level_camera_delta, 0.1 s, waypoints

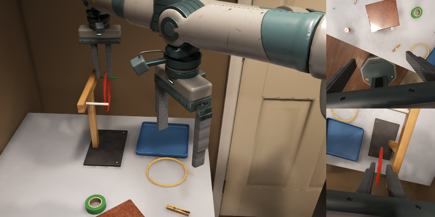R -195 560 1044, 0 100 0, -100 0 -5, 27. L 39 466 573, 0 100 0, -51 0 86, 128. Camera 840, 1 56 83, 100 -1 0

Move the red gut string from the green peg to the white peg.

R501534499500502500500 L500500500500500500500
